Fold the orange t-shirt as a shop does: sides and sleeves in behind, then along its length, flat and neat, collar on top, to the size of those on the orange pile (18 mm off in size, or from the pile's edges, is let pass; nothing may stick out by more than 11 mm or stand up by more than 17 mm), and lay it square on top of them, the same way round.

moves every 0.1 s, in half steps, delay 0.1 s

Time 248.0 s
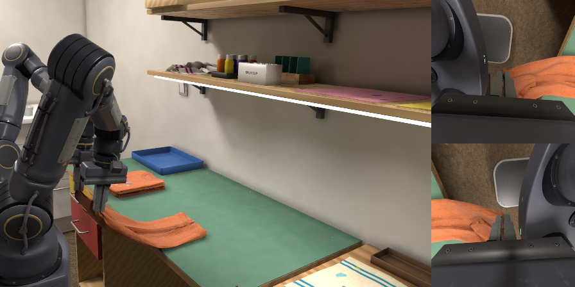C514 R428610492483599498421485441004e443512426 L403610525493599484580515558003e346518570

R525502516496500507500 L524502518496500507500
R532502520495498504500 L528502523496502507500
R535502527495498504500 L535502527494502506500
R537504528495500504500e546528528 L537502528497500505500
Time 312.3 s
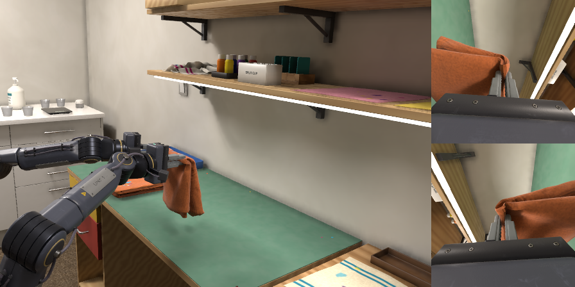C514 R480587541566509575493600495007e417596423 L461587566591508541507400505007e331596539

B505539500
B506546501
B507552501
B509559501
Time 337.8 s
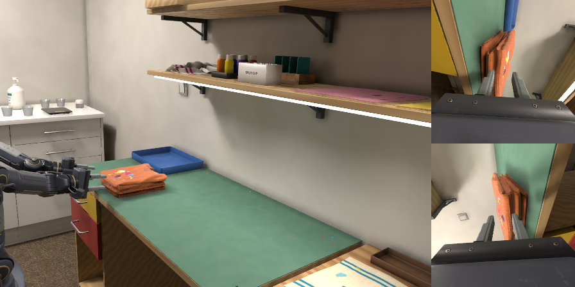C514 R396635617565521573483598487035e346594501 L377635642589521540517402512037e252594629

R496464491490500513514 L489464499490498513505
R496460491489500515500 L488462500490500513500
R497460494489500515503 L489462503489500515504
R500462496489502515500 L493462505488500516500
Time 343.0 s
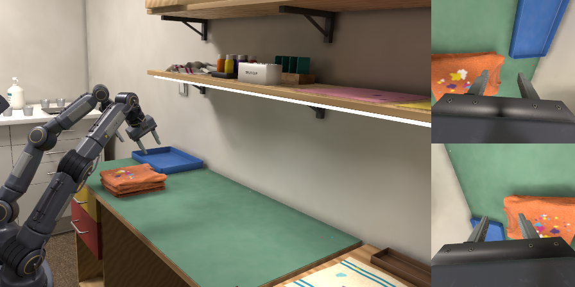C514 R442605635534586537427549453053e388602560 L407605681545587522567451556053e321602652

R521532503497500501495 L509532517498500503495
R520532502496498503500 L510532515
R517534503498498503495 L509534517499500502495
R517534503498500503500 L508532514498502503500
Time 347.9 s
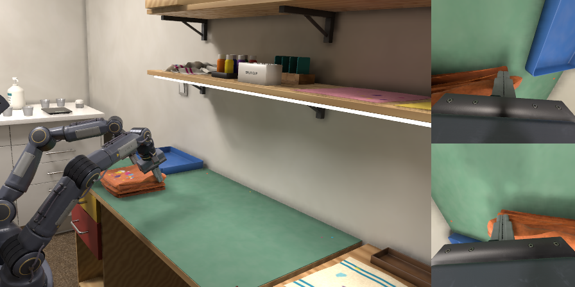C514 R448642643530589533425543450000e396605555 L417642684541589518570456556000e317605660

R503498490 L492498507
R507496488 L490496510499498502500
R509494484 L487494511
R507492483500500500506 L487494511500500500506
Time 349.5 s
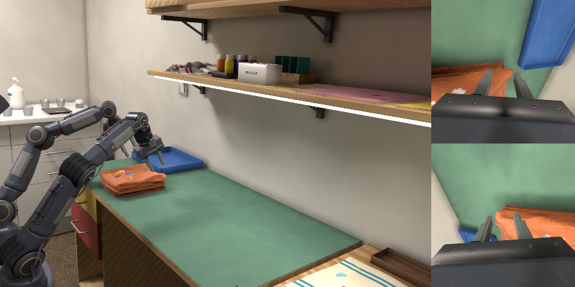C514 R446623635530589534425544450042e392602554 L410623685541590518570457557043e316603658

R483468493 L489466487503498499500
R481466494502500497512 L488466484503498499512
R481466494 L488466480503500499500
R477466496499500497512 L488468480503500499512
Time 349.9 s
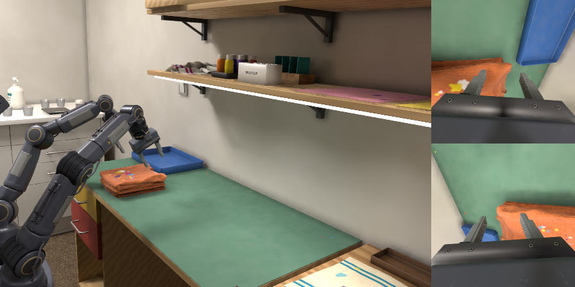C514 R443617634532588534426546451066e390601554 L408617682541589520569455557067e316602656

R474468497499500497500 L489466478503500499500
R472468496499500497512 L488466477503500499511
R472468496499500497500 L489466475503500499500
R470468499501500498510 L490468474503500499510
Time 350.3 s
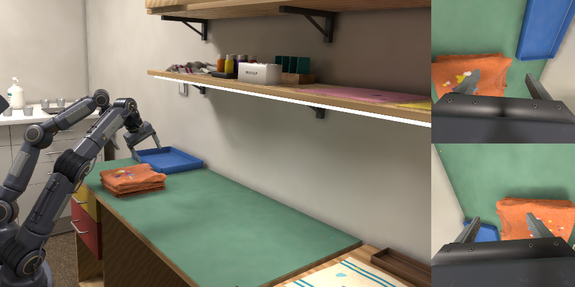C514 R437609634534588534427547451091e387600555 L405609677542588522569454556090e317600652

R471470498501500498500 L490472474
R472472496499500497507 L489474475503500499507
R476476498499500497500 L489476478
R480482498501500498500 L492480482
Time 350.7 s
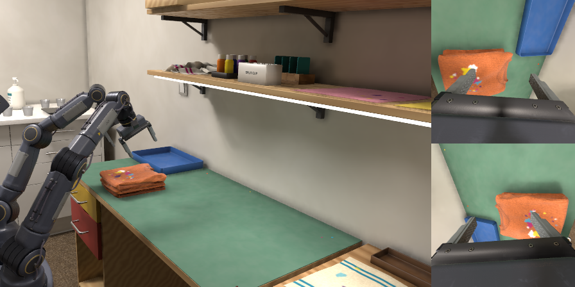C514 R432604633535588533427548451108e385599556 L404604672542588523569453555108e317599649

R485486498 L496486486
R489492499 L496492491501500498500
R496496500
hold
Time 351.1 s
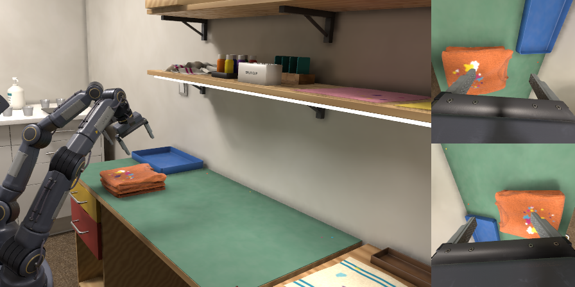C514 R429602633535587534427548451108e383598557 L403602670543587523568452555108e317599648

hold
hold
R495500497 L497500496
R491504495500500500495 L494504494499500502495
R488508493 L490508490
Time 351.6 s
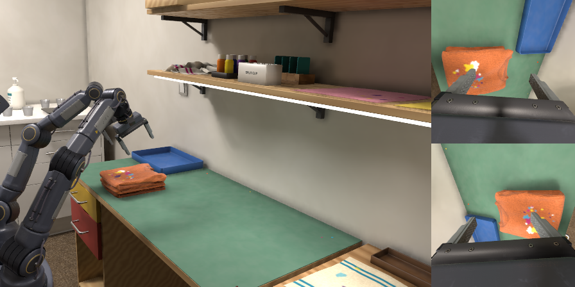C514 R429602633535587534427548451108e383598556 L403602670543587523568452555108e316598648

R484514491499500502500 L487514486499500502500
R482518487497500501495 L482516483499500502500
R480522487496500503495 L480520482499500502495
R477522487498500503495 L480522482499500502500
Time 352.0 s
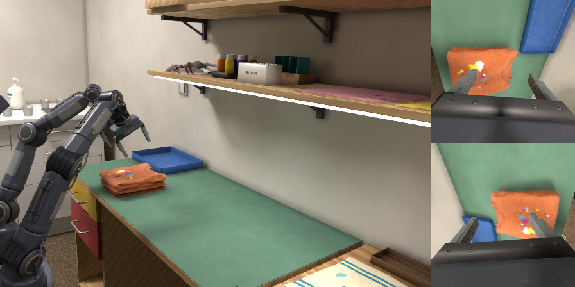C514 R426605632535588533427547451101e382597551 L400605667541588523569453555103e312597649

R477524487498500503495e501498469 L483526481498500503495e474498510
R479526488499500502495 L485528482
R483528490499500502495 L485526485498500503495
R479528488498500503495 L482528483
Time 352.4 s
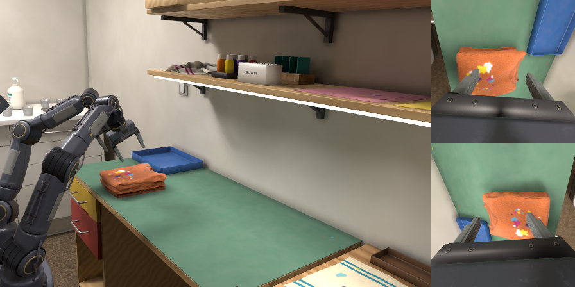C514 R422610629533589532426545450091e382596545 L397610664540589522570455556092e305596650

R481528489498500503495 L484526484497502501495
R483528490498500503495 L485528487496502503500
R484530491498498503495 L486530488498500503495
R484530491497498501495 L487530486498500503500
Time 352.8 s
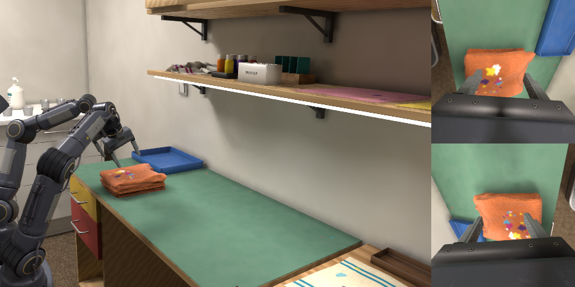C514 R418618627531590530425543449078e380595539 L393618660538590520571458556077e299595650

R485530489497500501495 L486530488499500502495
R484530491499500502495 L488532489499500502500
R486532492499500502495 L488532489499500502495
R488534493499500502495 L490534490
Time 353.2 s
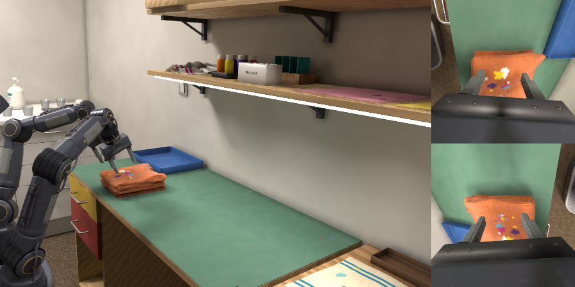C514 R415624626530591529425541448071e379594536 L391624658537591519572459556072e296595650

R490532494500500500495 L490532490500500500495
R490530494500500500495 L491530491
R491526495500500500495 L492526493500500500495
R495520497500500500495 L495520497
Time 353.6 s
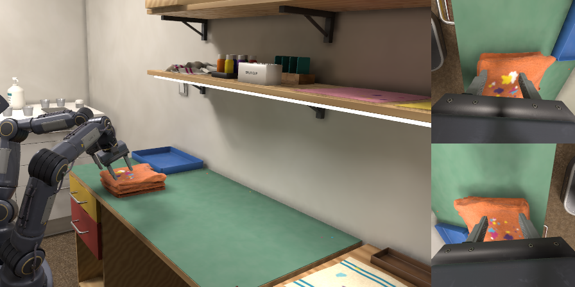C514 R413631624530591529425541448061e377594533 L389631656536591519572460556062e292594650

R497512498500500500495 L497512498500500500495
R497504498500500500495
R498500499500500500495 L499500497500500500495
R498500499500500500495 L499498497
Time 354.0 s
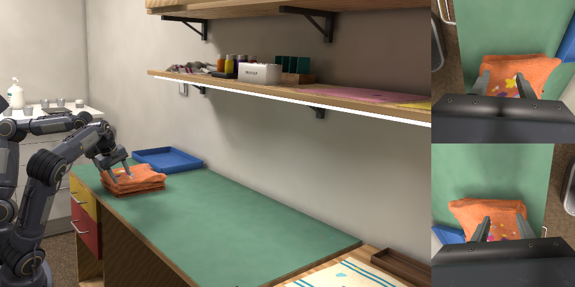C514 R412634624530591529425541448048e377594532 L389634656536591519572460557048e291594650

R498500499500500500495 L499498497500500500495
R499498497500500500495 L498498499
R498498499500500500495 L498500499500500500495
R498500499500500500495 L498502499
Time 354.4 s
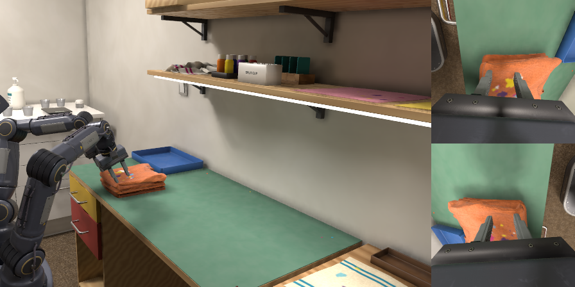C514 R412634624529591529425541448038e377594532 L389634656536591519572460557038e291594650

R498504499500500500495 L498504499500500500495
R498508499500500500495 L498506499
R498508499500500500495 L498508499500500500495
R498508499500500500495 L500508500
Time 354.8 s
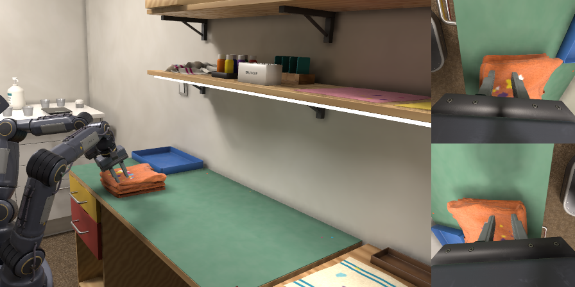C514 R412635624529591529425541448031e377594532 L389635656536591519572460557033e291594650

R500506500502500501495 L500508500501502498495
R500508500502500501495 L498508499
R499508497500500500495 L498508499500500500495
R499508497500500500495 L498508499
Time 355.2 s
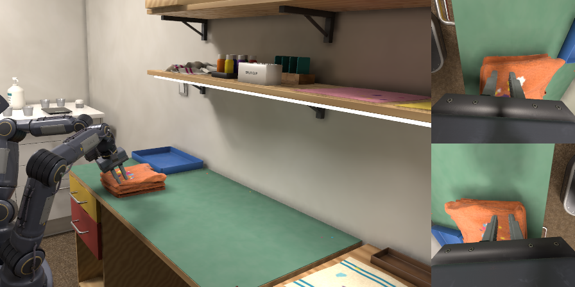C514 R412638624529591529424540448018e377594531 L389637656537591519572459556018e290594650

R498506499500500500495 L498508499500500500495
R498504499500498500495 L498504499
R498502499500498500496 L498502499500500500496
R500502500500500500497
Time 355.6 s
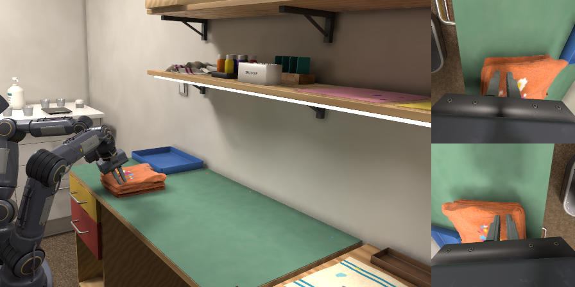C514 R412639624529591529425540448011e377594531 L389639656536591519572459556013e290594650

R498500499500500500497 L500500500500500500497
hold
hold
L497498498
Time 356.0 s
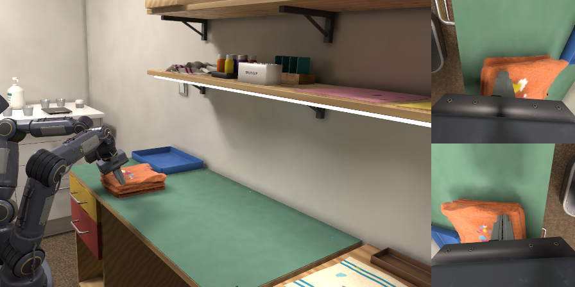C514 R412639624528591529425540448000e377594531 L389639656536591519572460556000e290594650

R497498498
R496498495 L495498497
R494498494 L493500496
R496500495501502498500 L494500494
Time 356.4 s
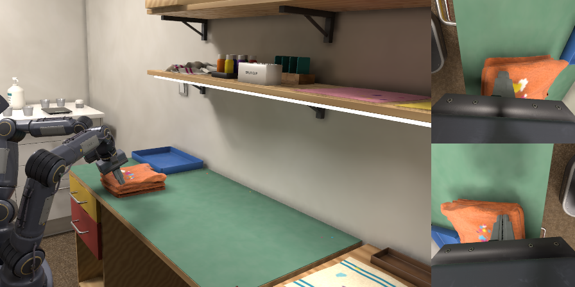C514 R412639624528591529425540448000e377594531 L388639656536591519572460556000e290594650

R495500497 L494498494
R493498496 L493498496
R493498496 L493498496
R493498496 L495498497499500497500
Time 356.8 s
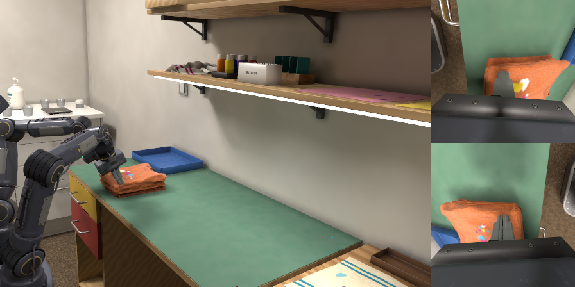C514 R411639623529591529425541449000e376594530 L387639655536591519572460556000e289594650

R496500495 L495498497
R496500495 L495500497500500500500
L496500495
R497498498
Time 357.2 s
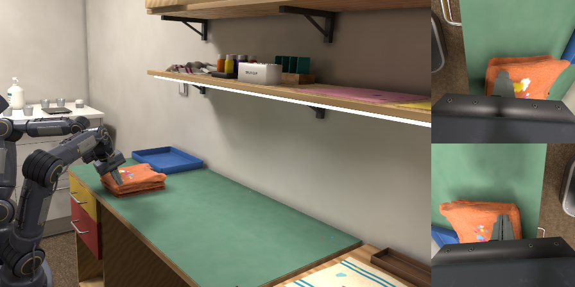C514 R410639622529591529425541449000e375594529 L387639654537591519572459556000e287594649

L498498499
hold
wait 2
L498500499
R498502499 L498502499
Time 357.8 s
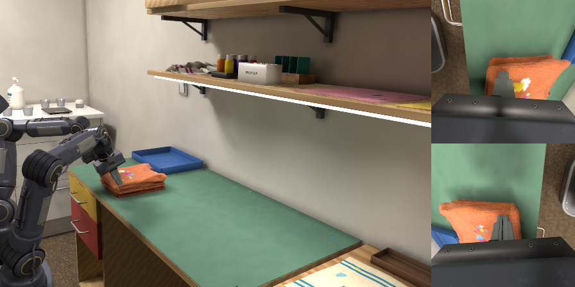C514 R410639622529591529425541449000e375594529 L387639654537591519572459556000e287594649

L498502499
R500502500 L498504499
R500502500 L498504499
R500504500 L500504500
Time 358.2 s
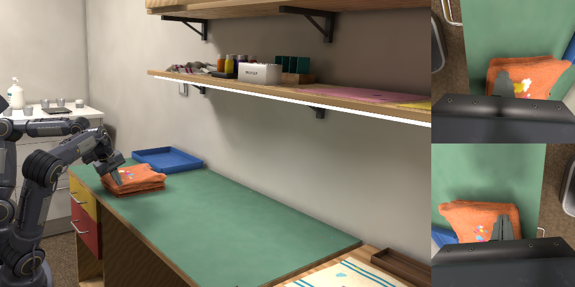C514 R410640622529591529425541449000e375594529 L386640654537591519572459556000e287594649

R498504499
L498504499
hold
L498500499500498500500
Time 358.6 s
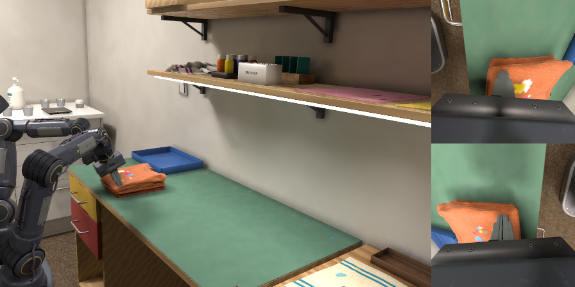C514 R410641622529591529425541449000e375594529 L387641654537591519572459556000e287594649

L498498499500500500500
hold
hold
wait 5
R497498498 L497500496500498500500
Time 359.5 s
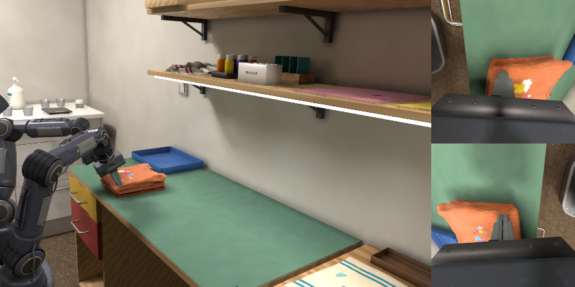C514 R410641622529591529425541449000e375594529 L386640654537591519572459556000e287594649

hold
R495500497 L495500497
R496500495 L495500497
R494498494500498500500 L496500495
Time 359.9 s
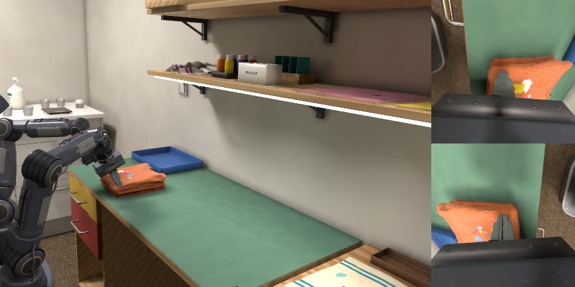C514 R409641622529591529425541449000e375594528 L386641654537591519571459557000e287594649

L496500495
R495500497 L494500494
R495500497
R493498496 L495498497
